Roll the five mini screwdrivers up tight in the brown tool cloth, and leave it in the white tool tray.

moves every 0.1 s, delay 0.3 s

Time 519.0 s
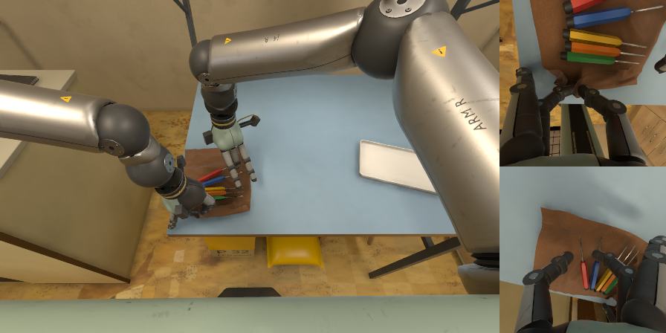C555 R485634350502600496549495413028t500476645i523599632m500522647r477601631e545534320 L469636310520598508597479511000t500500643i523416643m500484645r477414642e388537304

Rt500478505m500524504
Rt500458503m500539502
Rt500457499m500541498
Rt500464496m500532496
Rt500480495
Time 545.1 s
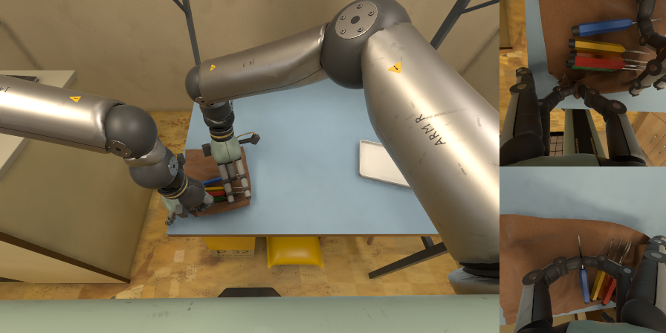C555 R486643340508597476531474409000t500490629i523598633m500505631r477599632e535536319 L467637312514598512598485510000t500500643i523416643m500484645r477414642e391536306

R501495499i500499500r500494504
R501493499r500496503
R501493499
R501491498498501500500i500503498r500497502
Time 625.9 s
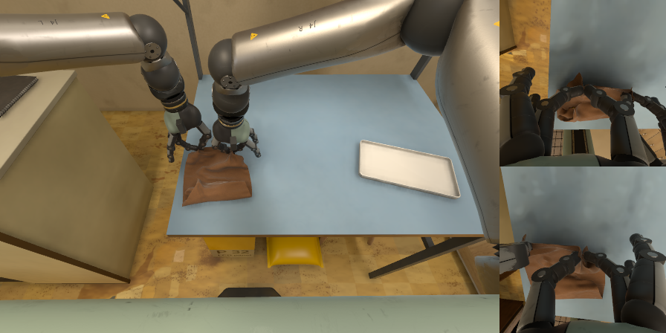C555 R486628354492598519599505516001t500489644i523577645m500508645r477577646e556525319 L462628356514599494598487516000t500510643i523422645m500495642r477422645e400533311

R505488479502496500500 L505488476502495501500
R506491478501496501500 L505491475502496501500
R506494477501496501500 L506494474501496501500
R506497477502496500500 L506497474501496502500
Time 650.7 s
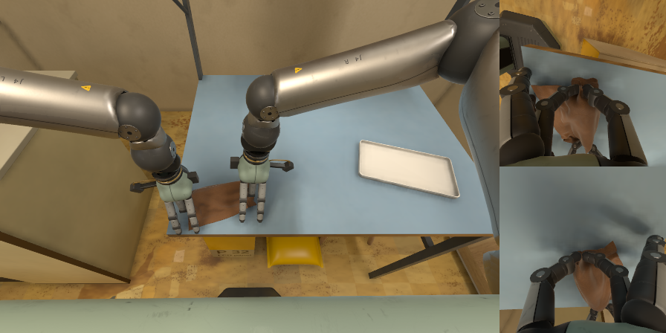C555 R499640330490599499504499400000t500489643i523594636m500506644r477594636e573536321 L457640320502600507488493599000t500507645i523418644m500489646r477416643e391535306

Rr500493504 Lr500501500
hold
R501500498i500497502r500498501 L500499499r500501500
R501497498i500497502r500498501 L500496499r500502501
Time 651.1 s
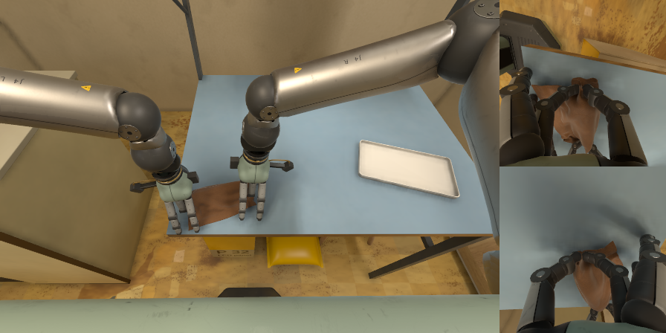C555 R499640330490599499503500400000t500489643i523587641m500506644r477586641e573536321 L457640320502600507488493599000t500507645i523419644m500490646r477418644e391536306

R501494498i500497501 L500494499r500503501
R501492499i500499500 L500493498i500501500
R501492499 L500492498i500501500
R501493499i500498501 L501492499i500501500
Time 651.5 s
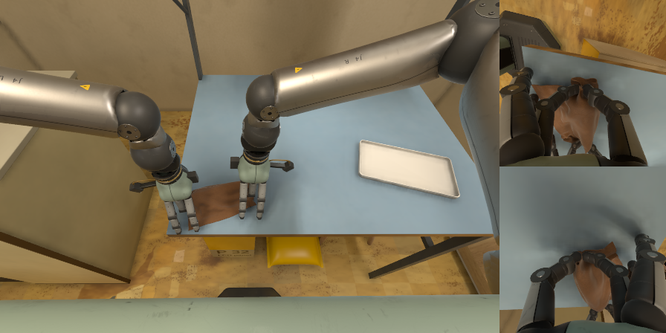C555 R499640330490599499504499400000t500490643i523583643m500506644r477582644e573536321 L457640320502600507488493599000t500507645i523420644m500489646r477419644e391535306

R501496500t500521489i500497501m500471481r500499500 Li500501500
Rt500515493i500496502m500478488r500498501
Rt500509497i500496502m500486494r500497501 L500499499
Rt500508497i500497501m500488495 L500499499
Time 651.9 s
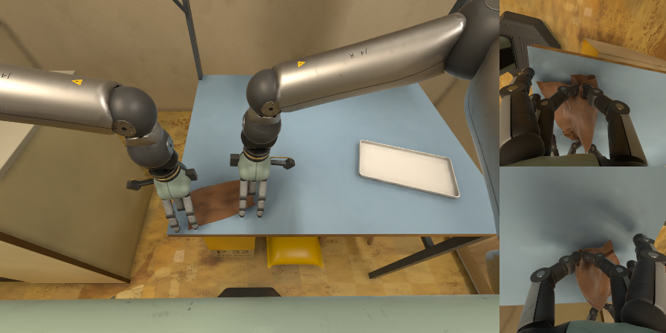C555 R499637329490599499504499400000t500490643i523581644m500506644r477580644e574534320 L457636320502600507488493599000t500507645i523422645m500490646r477422645e390533305

Rt500509497i500499500
Rm500487493
Ri500502499
Rt500510496m500486493
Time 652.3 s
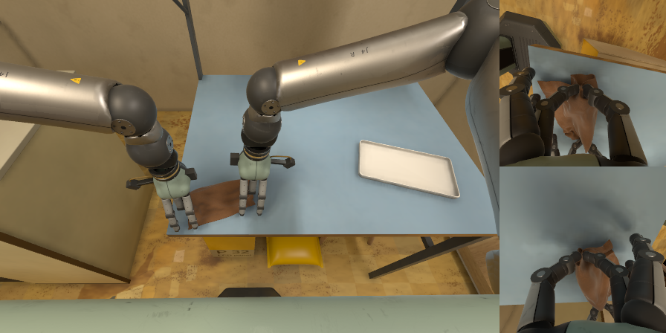C555 R500637330490599499504499400000t500489643i523575646m500507644r477577646e574534320 L457636320502600507488493599000t500507645i523422645m500490646r477422645e390533305

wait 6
R500497499 L501497499
R500495499 L501495499
R501493499 L501494499
R501494499 L501494499
R500494499 L501494499
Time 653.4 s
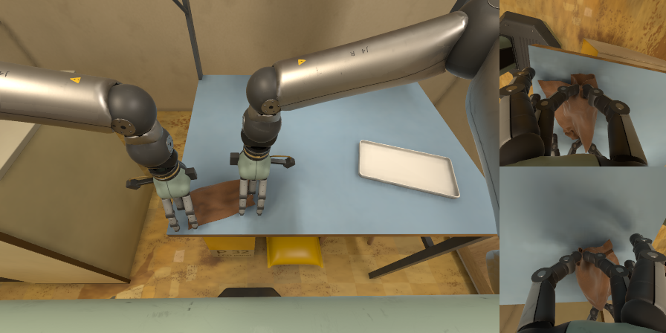C555 R499636330490599499504499400000t500490644i523577645m500507645r477577646e574534320 L457635320502600507488493599000t500507645i523422645m500490646r477422645e390533305

R500494499 L501494500
R501494499 L500494500
R501494499 L500495499
hold
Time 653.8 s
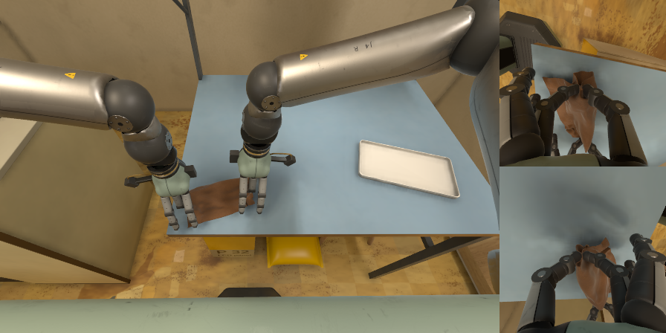C555 R499634330490599499504499400000t500490644i523577645m500507645r477577646e574532320 L457633320502600507488493599000t500507645i523422645m500490646r477422645e390532305

L501498499
hold
hold
R501496499501501500500 L500496499
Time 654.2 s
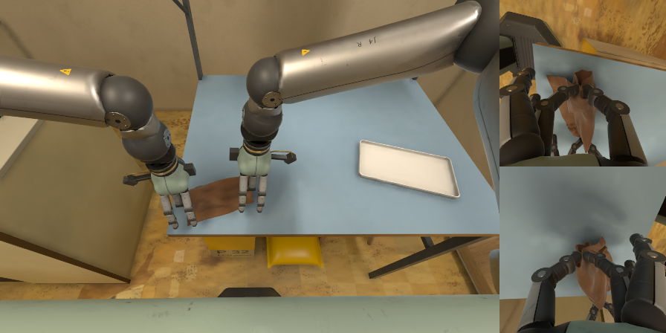C555 R499632330490599499504499400000t500490644i523577645m500507645r477577646e574531319 L457632320502600507488493599000t500507645i523422645m500490646r477422645e390531304

R501493499 L500494498
R500492499 L501492498
R500493499 L501492499
R501493500 L501492500
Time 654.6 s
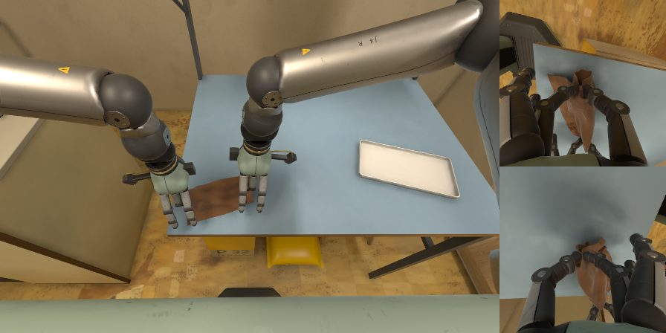C555 R500631329490599499503500400000t500490644i523577645m500507645r477577646e574531319 L457631320502600507488493599000t500507645i523422645m500490646r477422645e389530304

R501493500 L500493499
hold
R500498499 L501498499
hold
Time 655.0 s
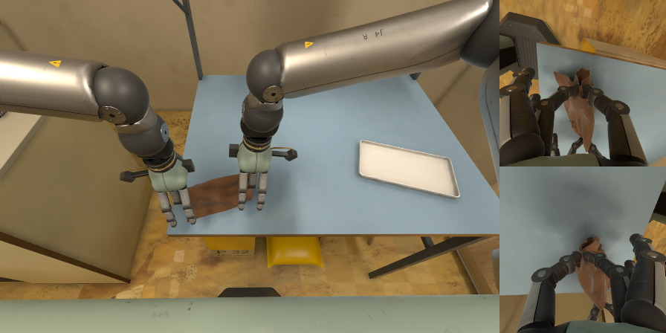C555 R500628330490599500503500400000t500490644i523577645m500507645r477577646e575529319 L457628320502600507488493599000t500507645i523422645m500490646r477422645e389529303

hold
hold
R501501497 L500501499
R502504495 L500504499
R502505494 L501505500
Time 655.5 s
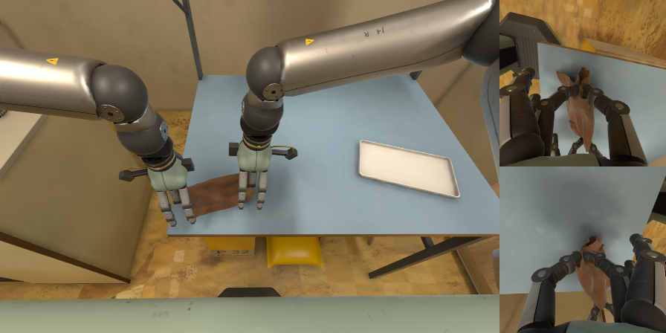C555 R499627330490599500503500400000t500490644i523577645m500507645r477577646e575529319 L457627320502600507488493599000t500507645i523422645m500490646r477422645e389528303

R502505494500499501500 L501505500
R502505494 L501504499
R502505494 L501504499501500500500
R502505494 L501505499
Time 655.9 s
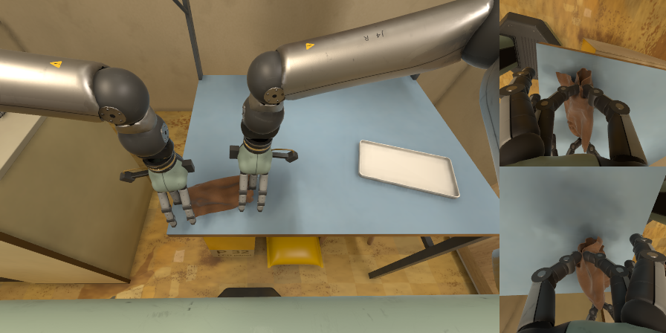C555 R500629329490599500503500400000t500490644i523577645m500507645r477577646e575530319 L457629320502600507488493599000t500507645i523422645m500490646r477422645e389529303

R502505494 L500504499
L500502499
hold
hold
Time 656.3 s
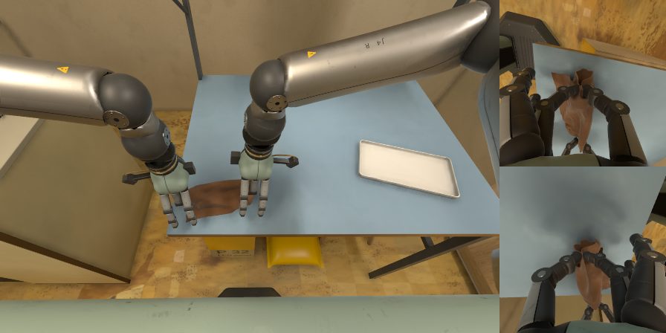C555 R500631326489599500504500400000t500490644i523577645m500507645r477577646e576531319 L457631320502600508488492599000t500507645i523422645m500490646r477422645e389531304

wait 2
R501500499
Rt500507497i500504498m500489495r500504498
Rt500500499i500513493m500499499r500514492
Rt500493501i500522487m500508501r500519489
Rt500492501i500518489m500510502
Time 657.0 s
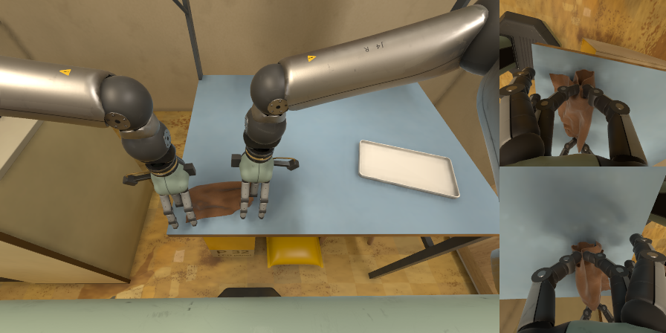C555 R500632326489599499504500400000t500490644i523577645m500507645r477577646e576532319 L457632320502600508488492599000t500507645i523422645m500490646r477422645e389531304

Rt500491502i500513491m500511502r500513491
Rt500495501i500507494m500506501r500509493
Rm500502500
hold
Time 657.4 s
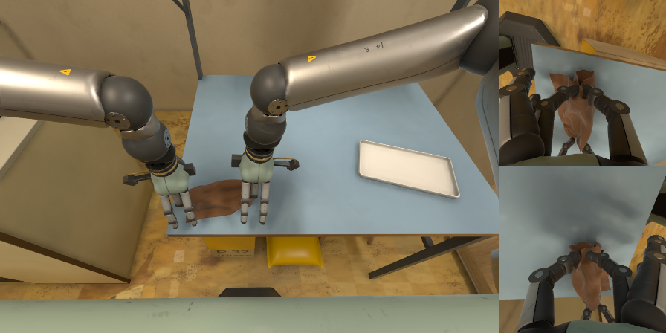C555 R500633326489599499504500400012t500484644i523597634m500514646r477595636e576532319 L457632320502600508488492599000t500507645i523422645m500490646r477422645e389531304

Ri500502498
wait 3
R504499499499499503500
R508499498497498507500
R512500497496497510500
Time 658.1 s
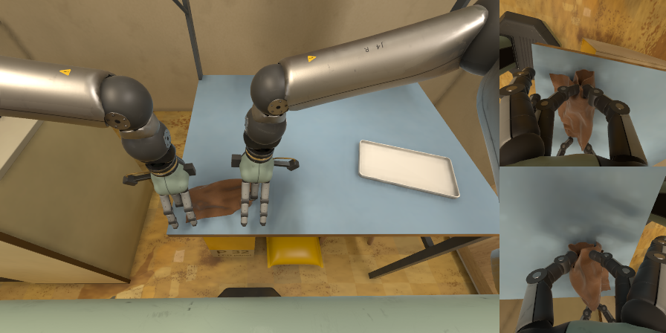C555 R500633326489599499504500400019t500481645i523601631m500517646r477602630e576532319 L457632320502600508488492599000t500507645i523422645m500490646r477422645e389531304

R513500497496497511500
R512499497496497511500e534508488
R511499498496497510500 Le503498501
R507499498497497507500
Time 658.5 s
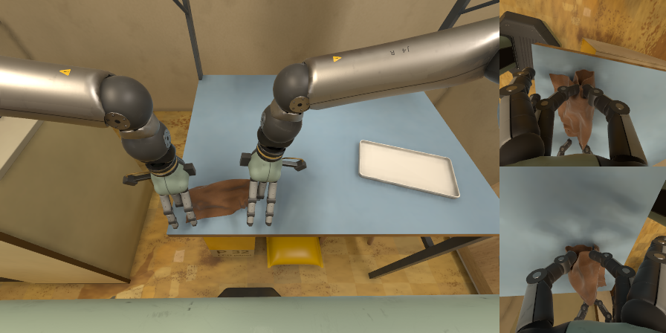C555 R504633325479598495507496400019t500481645i523601631m500517646r477602630e585534317 L457632320502600508488492599000t500507645i523422645m500490646r477422645e389531304

R503500499499499503500
hold
R500499499
hold
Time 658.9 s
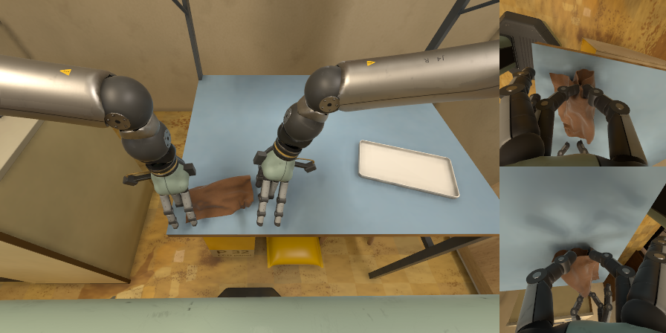C555 R507633324467594489512493401019t500481645i523601631m500517646r477602630e597537312 L457632320502600508488492599000t500507645i523422645m500490646r477422645e389531304

R501501498500500502500
R503505497500500505500
R505508497499500507500
R505508497499501508500
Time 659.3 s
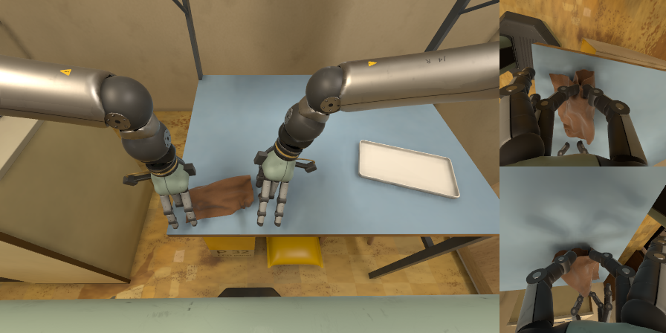C555 R507633324467594489511493401019t500481645i523601631m500517646r477602630e598538312 L457632320502600508488493599000t500507645i523422645m500490646r477422645e389531304

R504508498499501508500
R504508497499500508500
R503505497499500506500
hold
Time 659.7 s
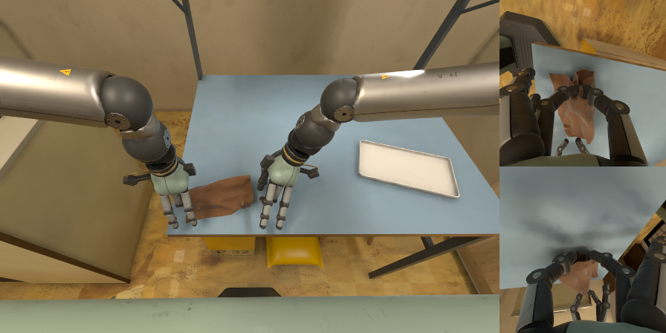C555 R509636323457590489512493401019t500481645i523601631m500517646r477602630e605543309 L457632320502600508488492599000t500507645i523422645m500490646r477422645e389531304

R500500499
hold
hold
hold
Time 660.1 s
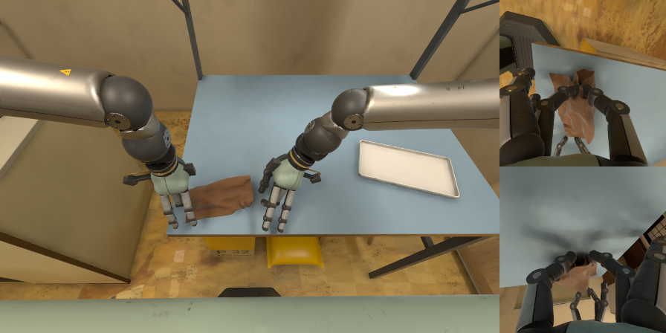C555 R509638323451586488512493401019t500481645i523601631m500517646r477602630e609547306 L457632320502600508488492599000t500507645i523422645m500490646r477422645e389531304

hold
R499499499
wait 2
R500499498
R500496492501500497500
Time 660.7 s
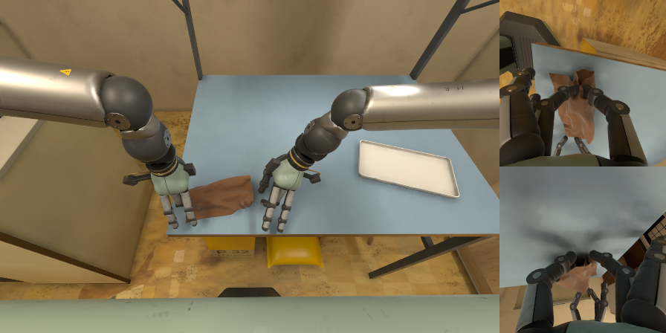C555 R509638323451586488512493401019t500481645i523601631m500517646r477602630e609547306 L457632320502600508488492599000t500507645i523422645m500490646r477422645e389531304

R500493485501500494500
R497492482500500493500
R494493483500500492500
R489494484500499492500
R484494486501499491500
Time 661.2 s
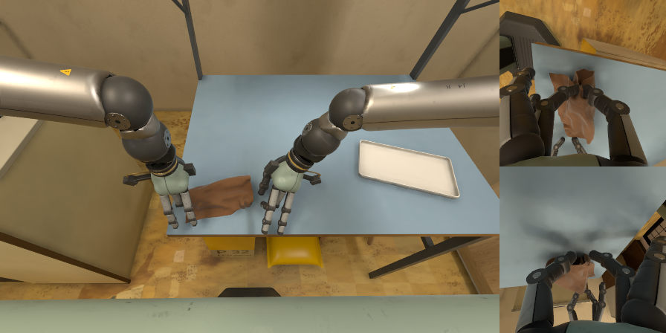C555 R509637320455589488512493401019t500481645i523601631m500517646r477602630e608545307 L457632320502600508488493599000t500507645i523422645m500490646r477422645e389531304

R481495487501499491500
R479496488501499491500
R479497492501500493500
R479498495501500494500e463492511
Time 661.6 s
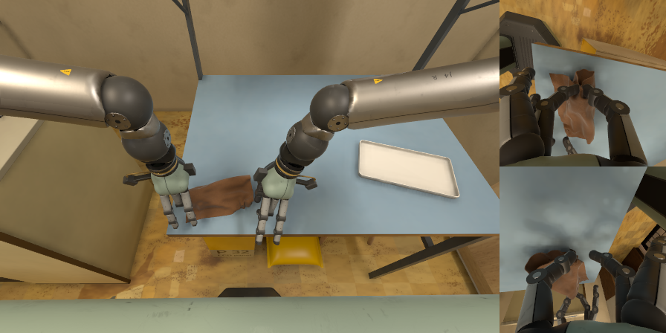C555 R505634313466593488511492401019t500481645i523601631m500517646r477602630e598541312 L457632320502600508488492599000t500507645i523422645m500490646r477422645e389531304

R479500496501499495500e464494509
R479501496501499495500e463495507
R483503498501500496500
R486504499500500497500
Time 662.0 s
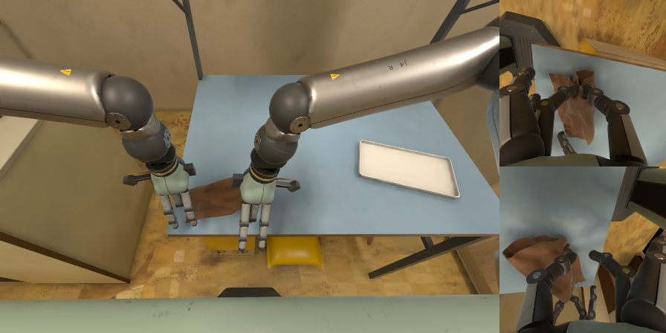C555 R496633310477597489511492401019t500481645i523601631m500517646r477602630e582537319 L457632320502600508488492599000t500507645i523422645m500490646r477422645e390531304

R491506499500500498500
R495507500
R498504500
hold
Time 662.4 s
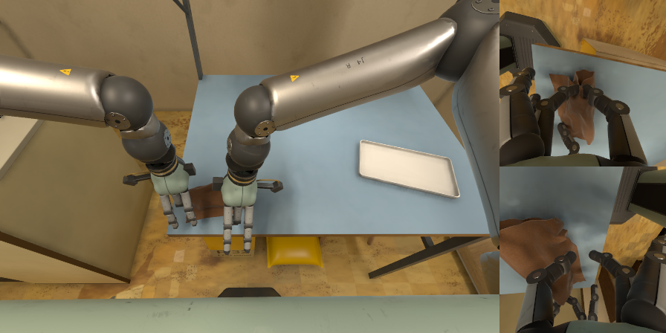C555 R488635309483598490511491401019t500481645i523601631m500517646r477602630e569536321 L457632320502600508488492599000t500507645i523422645m500490646r477422645e390531304

hold
hold
R502501499
R504503499
R505504498500499501500
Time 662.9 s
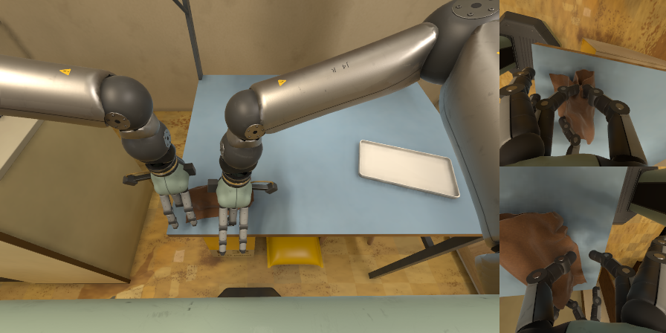C555 R486637310484598490511491401019t500481645i523601631m500517646r477602630e566537322 L457632320502600508488492599000t500507645i523422645m500490646r477422645e390531304

R504504498
hold
hold
R501499499
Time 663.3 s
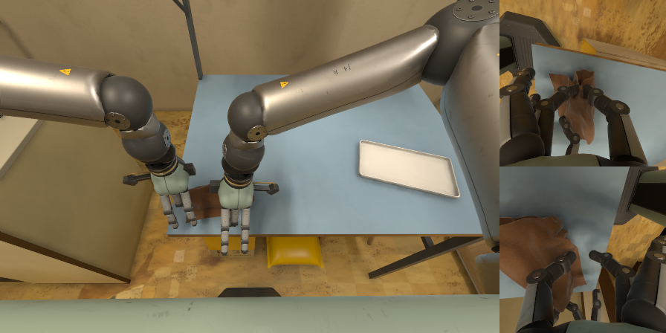C555 R487638310484598490511492401019t500481645i523601631m500517646r477602630e567538322 L457632320502600508488492599000t500507645i523422645m500490646r477422645e390531304

hold
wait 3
R500500499
R500501499
hold
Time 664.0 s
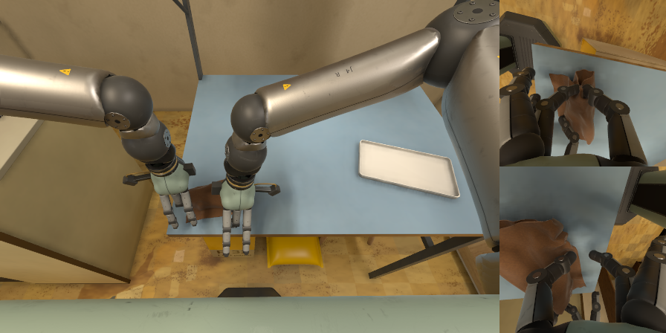C555 R488639309483598490512492401019t500481645i523601631m500517646r477602630e568538322 L457632320502600508488492599000t500507645i523422645m500490646r477422645e390531304

hold
R501500499
hold
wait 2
R500500496
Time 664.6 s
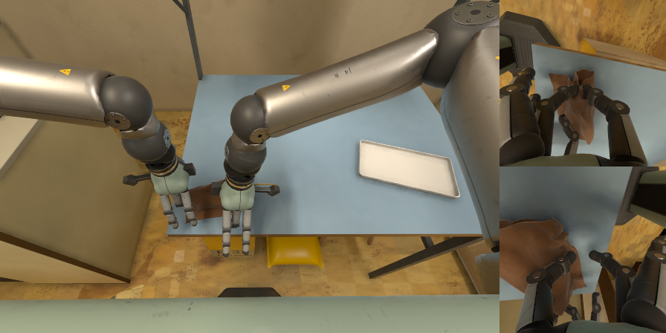C555 R488639309483598490512492401019t500481645i523601631m500517646r477602630e568539322 L457632320502600508488492599000t500507645i523422645m500490646r477422645e390531304

R500500494t500501500
R500501492
R501500492t500501500
R501500492
R500500492
R500500492
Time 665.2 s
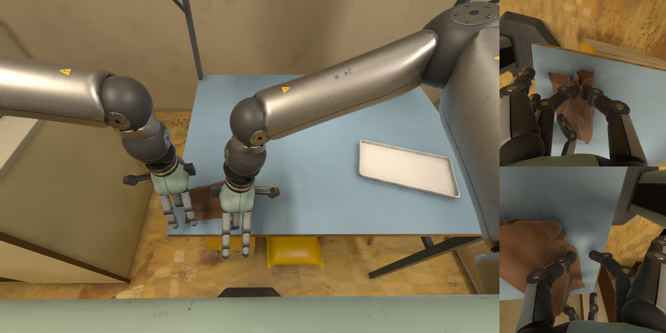C555 R488639308483598490512492401019t500481645i523601631m500517646r477602630e567539322 L457632320502600508488492599000t500507645i523422645m500490646r477422645e390531304

R500500492
R500500492
R501500492
R501500494
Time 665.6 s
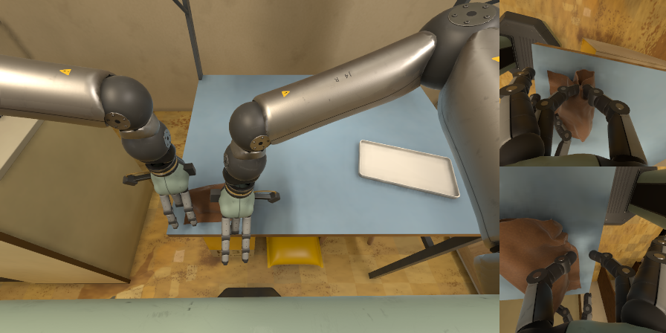C555 R488639305483598490512492401018t500481645i523601631m500517646r477602630e567539322 L457632320502600508488493599000t500507645i523422645m500490646r477422645e390531304

hold
hold
hold
hold
